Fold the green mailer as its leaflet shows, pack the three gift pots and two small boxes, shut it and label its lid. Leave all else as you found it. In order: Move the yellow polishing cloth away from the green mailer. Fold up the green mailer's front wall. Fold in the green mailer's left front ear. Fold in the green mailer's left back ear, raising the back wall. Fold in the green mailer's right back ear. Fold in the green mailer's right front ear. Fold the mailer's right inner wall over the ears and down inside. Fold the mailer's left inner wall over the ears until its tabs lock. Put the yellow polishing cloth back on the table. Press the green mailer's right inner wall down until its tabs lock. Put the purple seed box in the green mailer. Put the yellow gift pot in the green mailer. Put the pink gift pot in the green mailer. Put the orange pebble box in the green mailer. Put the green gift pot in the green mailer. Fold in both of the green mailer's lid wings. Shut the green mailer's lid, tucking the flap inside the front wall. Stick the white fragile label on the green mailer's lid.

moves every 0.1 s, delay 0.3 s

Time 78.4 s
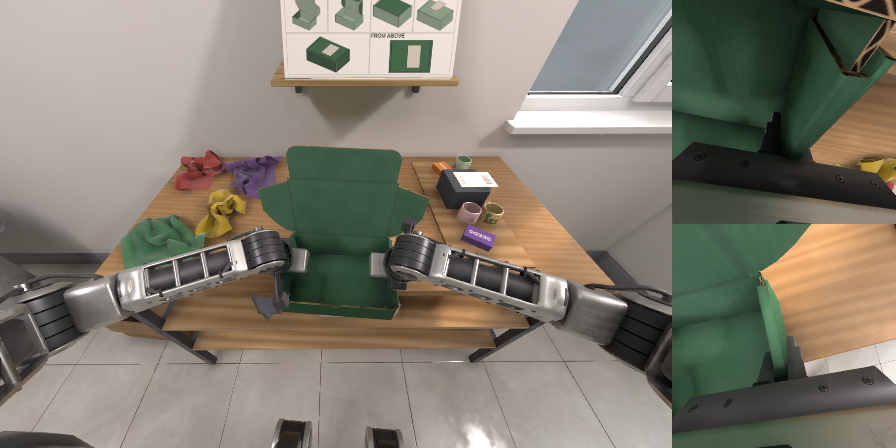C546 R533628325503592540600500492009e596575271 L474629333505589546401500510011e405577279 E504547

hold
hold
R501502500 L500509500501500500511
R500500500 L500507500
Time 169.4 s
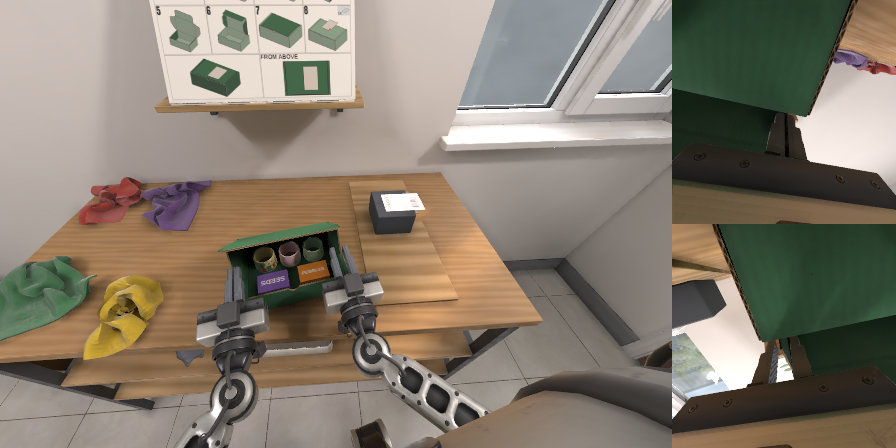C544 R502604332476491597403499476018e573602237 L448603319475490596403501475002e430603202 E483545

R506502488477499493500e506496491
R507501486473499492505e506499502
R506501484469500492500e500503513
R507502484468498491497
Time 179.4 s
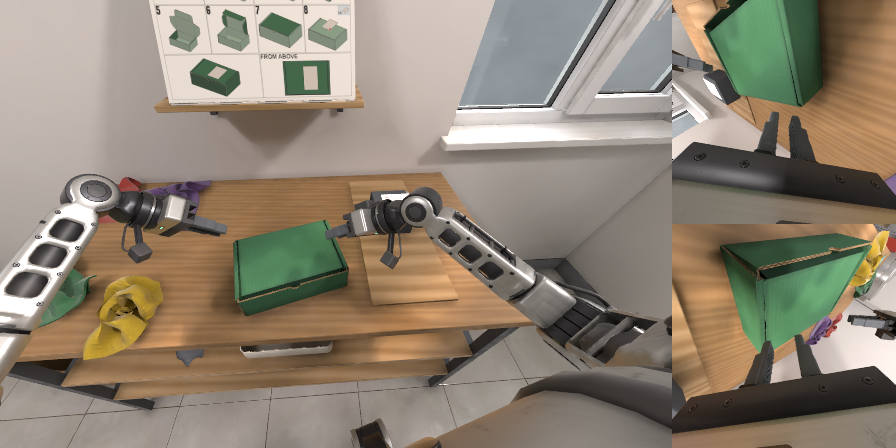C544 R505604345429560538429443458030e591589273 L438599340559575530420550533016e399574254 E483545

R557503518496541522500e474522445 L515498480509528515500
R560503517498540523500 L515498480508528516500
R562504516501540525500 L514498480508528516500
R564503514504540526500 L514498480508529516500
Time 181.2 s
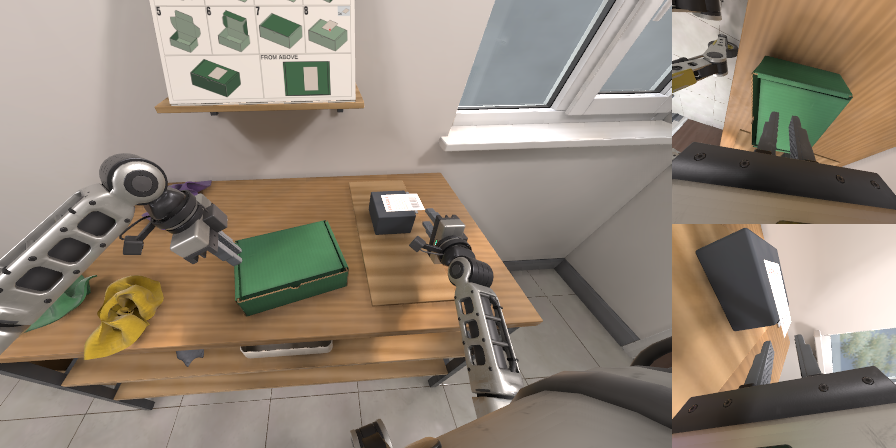C544 R564610365497521598500402521030e557605240 L451597322533594510470500595016e397569258 E483545

R497502513
R496505526501499500500
R496505530
R498505525
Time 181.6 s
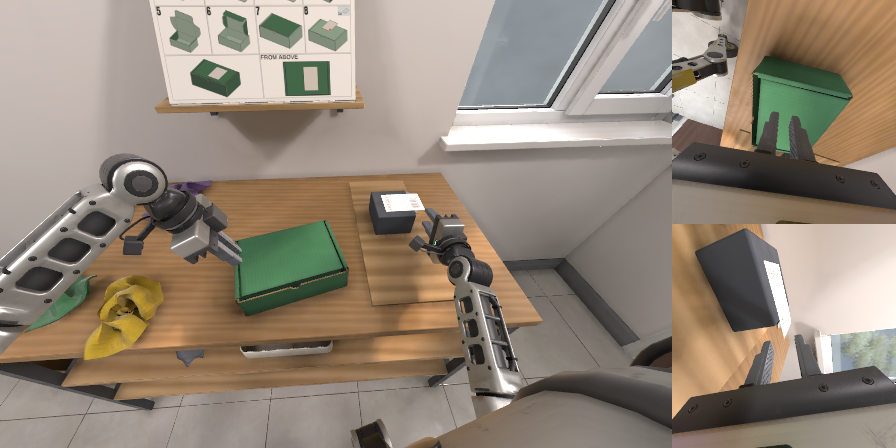C544 R563611369496521598500402521030e556605242 L451597322533594510470500595016e397569258 E483545

R498502515
hold
hold
R500500499499500500470
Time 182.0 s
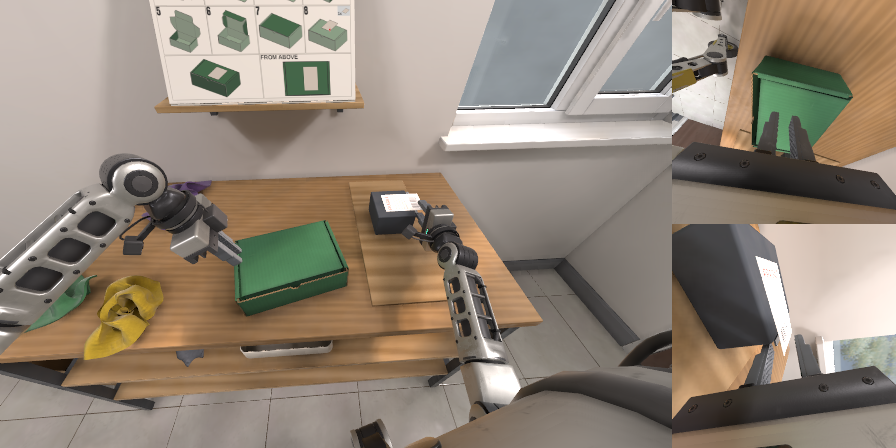C545 R563612378496520598499402520030e557605252 L451597322533594510470500595016e397569258 E483545

hold
R500500500
hold
hold
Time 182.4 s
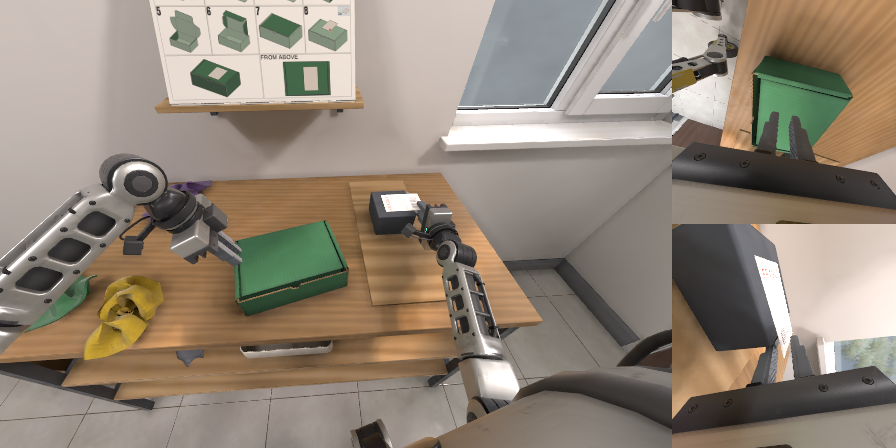C544 R563612378496521598499402521000e557605252 L451597322533594510470500595016e397569258 E483545

hold
R500501500500500498500
R499496500500500492500
R497489500500499485500
R495481500501499481500
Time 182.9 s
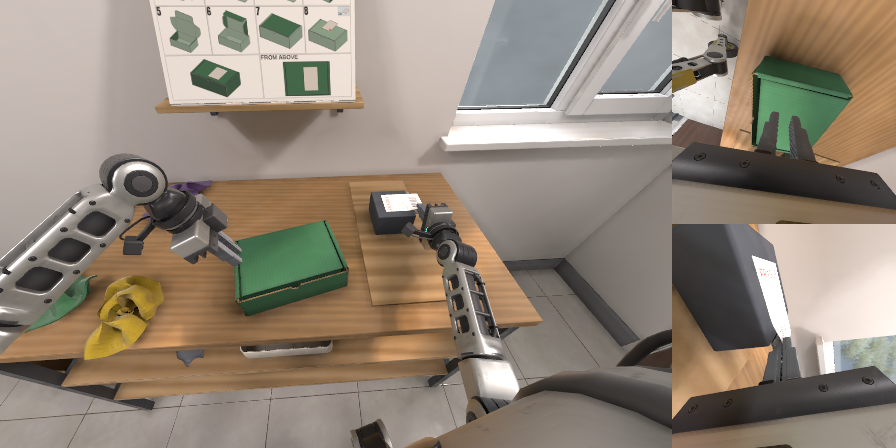C544 R563612378496520598498402520000e557605252 L451597322533594510470500595016e397569258 E483545

R493477500501500481500
R492473500501500486500
R491471500501500491500
R492471499501500498500
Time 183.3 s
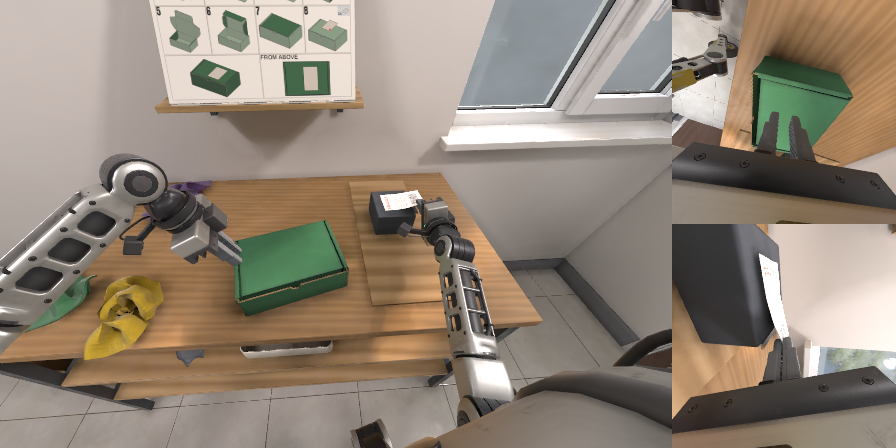C544 R561605378501521598474406520000e552605253 L451597322533594510470500595016e397569258 E483545

R493471499500500506500e497499508
R497475500499500513500e501499509
R500480501499500516500e500499509
R501489501500500511500e499499506
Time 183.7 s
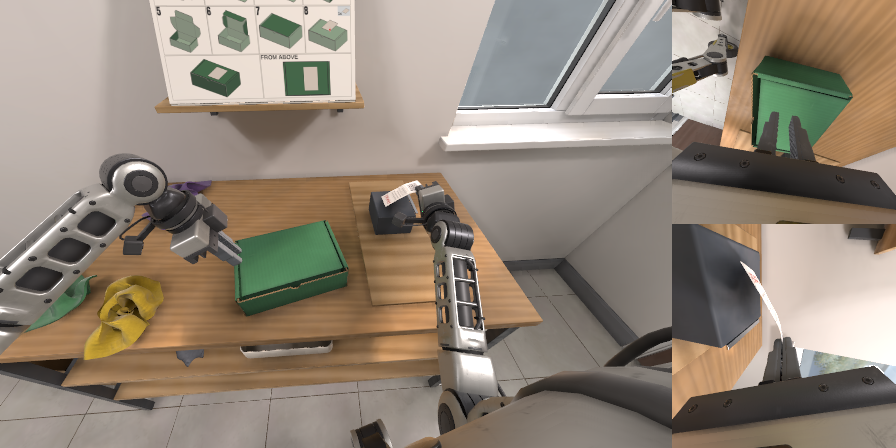C544 R557593377502520598471406519000e548605255 L451597322533594510470500595016e398569258 E483545

R501496500500500504500
hold
R500500500
hold
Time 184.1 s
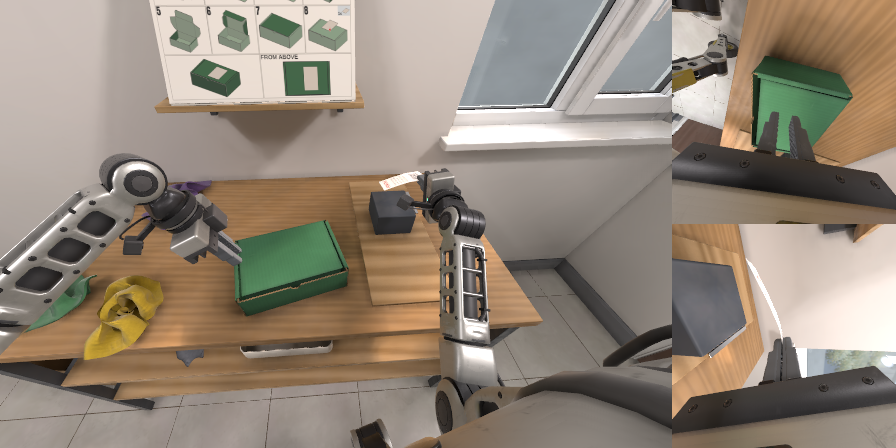C544 R557588377498521598485403520000e547604258 L451597322533594510470500595016e397569258 E483545

hold
hold
R501500499
hold
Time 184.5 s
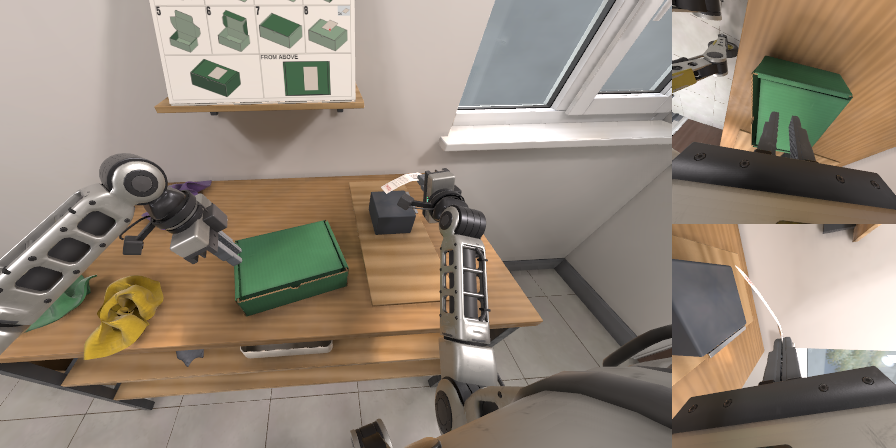C544 R557587377498521598485403520000e547604258 L451597322533594510470500595016e397569258 E483545

R501500500
hold
hold
R476503499496486500500
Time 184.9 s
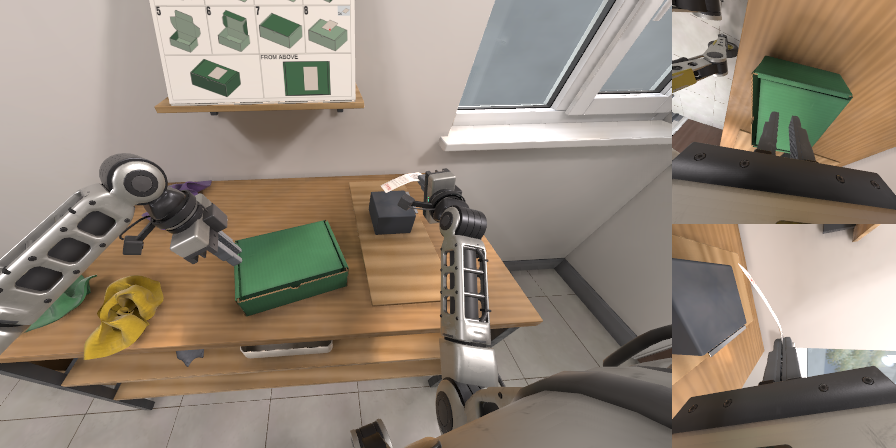C544 R558588377498521598485403520000e548604258 L451597322533594510470500595016e397569258 E483545

R452507498492472501500
R443509494492466500500 L500500500
R443508490493465500500
R444508487494464500500
R446506486495463500500
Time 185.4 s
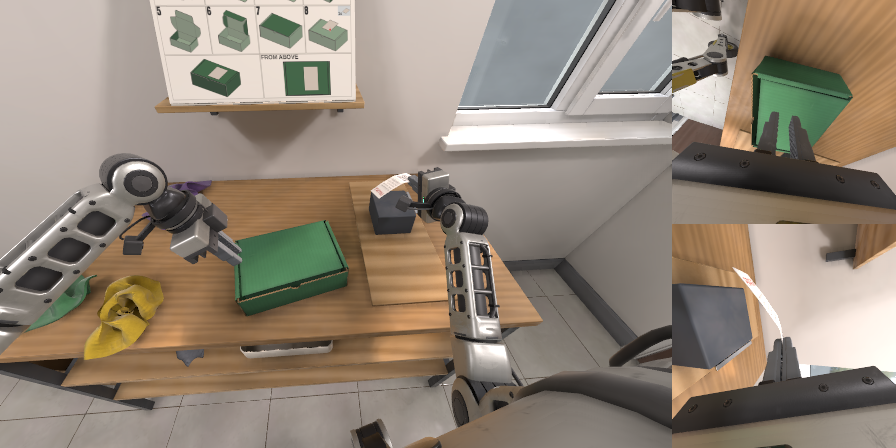C544 R545589377474527593481404522000e561604261 L451597322533594510470500595016e397569258 E483545

R448505484496463501500e514486531
R449503482497464503500
R450502480498464505500
R452501479499465507500
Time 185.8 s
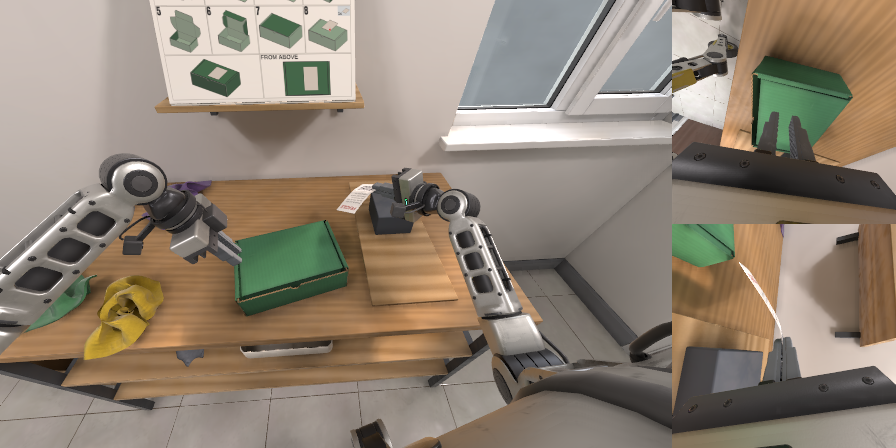C544 R522592372432534565470406517000e573598271 L451597322533594510470500595016e397569258 E483545

R452500476499465509500
R452499474498466511500 L503500501
R452499473497467513500 L517503506
R454500473497470513500 L533506511
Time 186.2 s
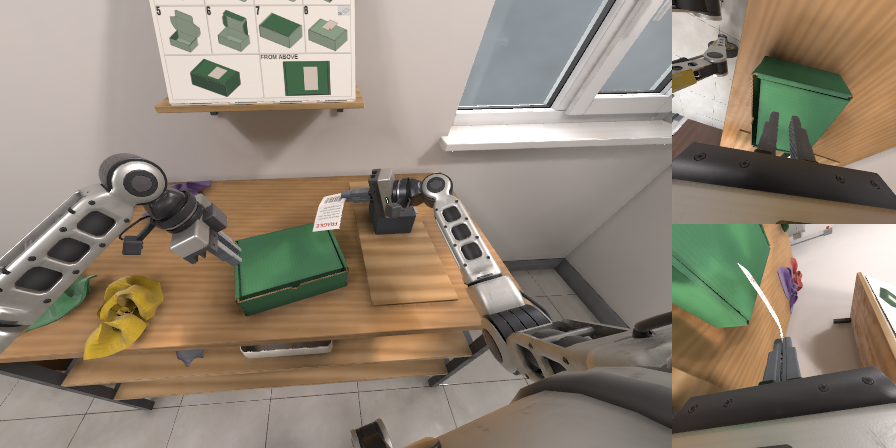C544 R498593362405526515474404502000e567593285 L451597322533594510470500595016e397569258 E483545

R468507481499479507500 L542508514
R484517490500489500500 L542508514
R495524496502496492500 L537509512
R499526499505499485500 L531511510
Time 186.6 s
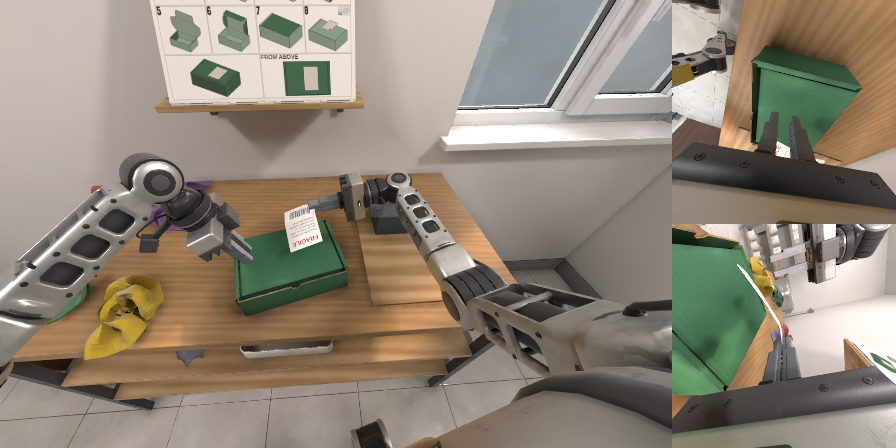C545 R481593353403510476490401498000e552585297 L460599325533594510470500595016e405570264 E483545

R500528500508501477500 L525514508
R500527500509501473500 L521515507
R501517501506500482500 L512510504
R501506501502500493500 L504503501
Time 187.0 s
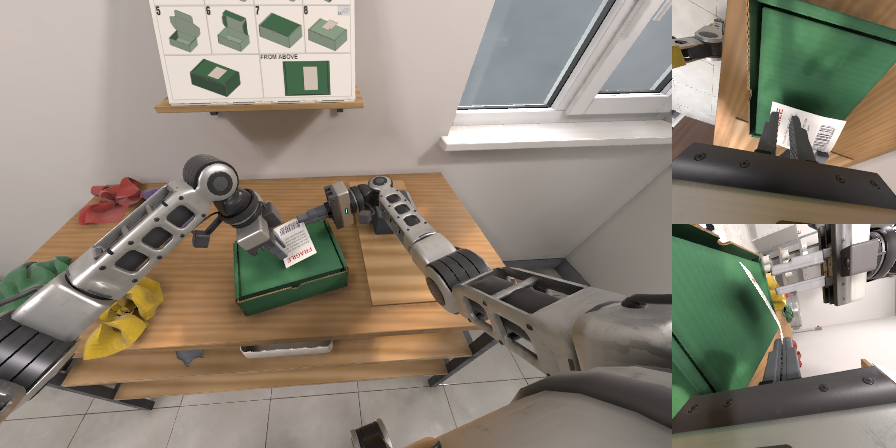C544 R478603351408526471476403492000e551584299 L475603330533594510470500595016e415571270 E483545

hold
hold
hold
hold
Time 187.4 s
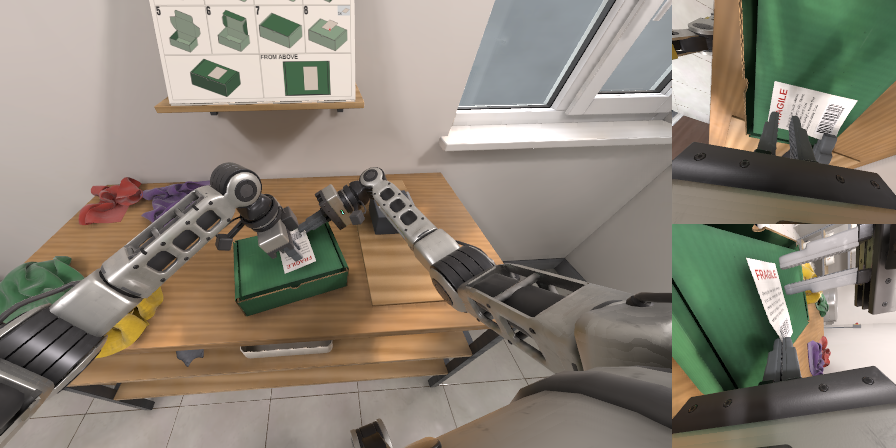C545 R479609351416547474455412486000e553583299 L480607331533594510470500595016e418572271 E483545

L500508500
L500516500
L500517500
R500500500500500500514 L500512500
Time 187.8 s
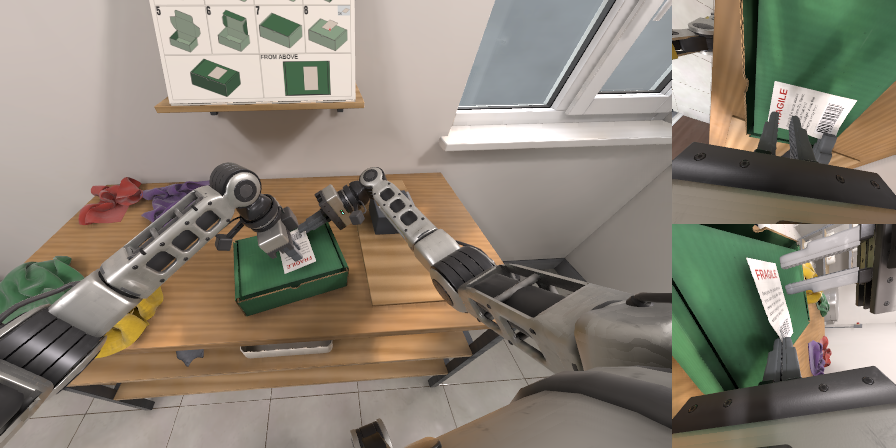C544 R479609351416547474455412486000e553583299 L480609331533594510470500595016e418573271 E483545

R500500500500500500509 L500507500
hold
hold
R501500501
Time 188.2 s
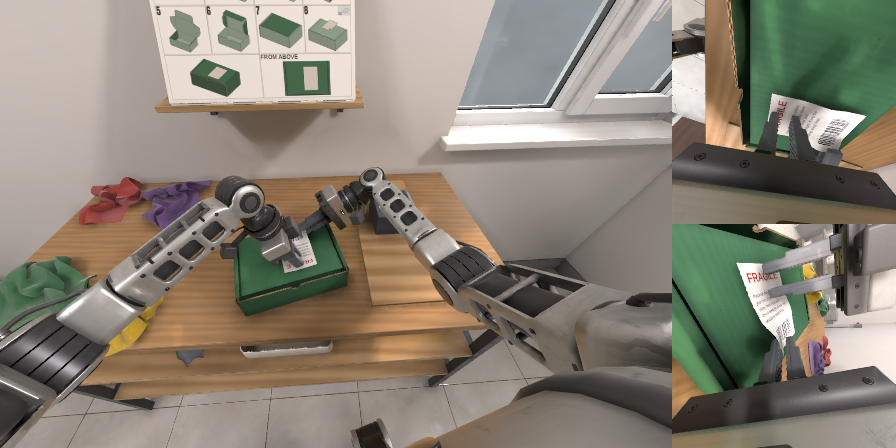C544 R479609351416547474455412486014e553583299 L480613331533594510470500595016e418575269 E483545

R510498504
R522496508 L500500500
R530491510 L499493502
R532484511500500500532 L498486507
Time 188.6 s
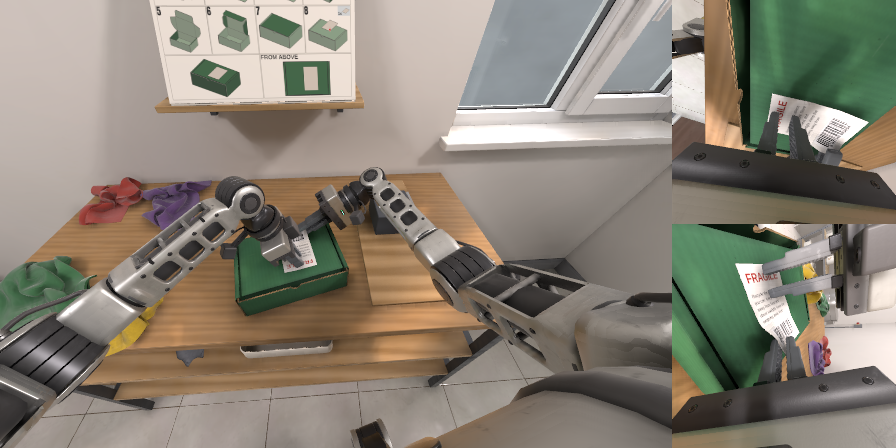C544 R480609352416547474455412486008e553583300 L480613331533594511470500595016e418575269 E483545

R536474512 L494487518
R540468513 L492496525
R542465514 L494508518
R539466513 L498515507
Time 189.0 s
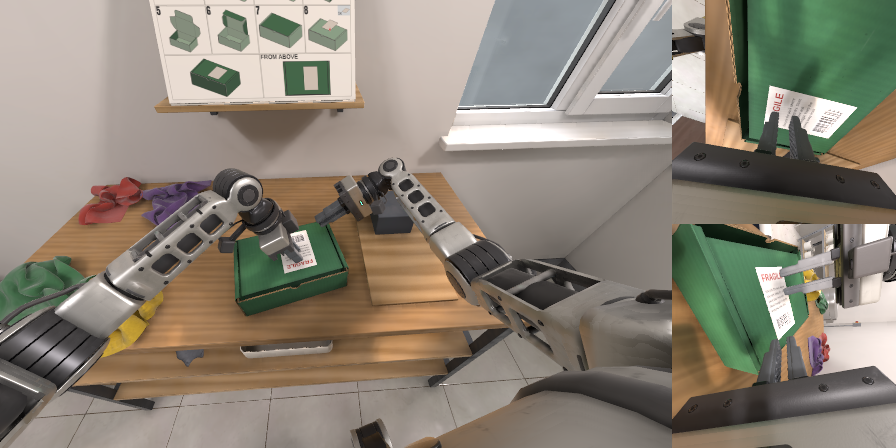C544 R494602356416547474455412486039e561580302 L479609335533594510470500595016e419572272 E483545

R524479507 L500513501
R508493502 L500503500
R500500501 L499494502
R500500501 L498486505
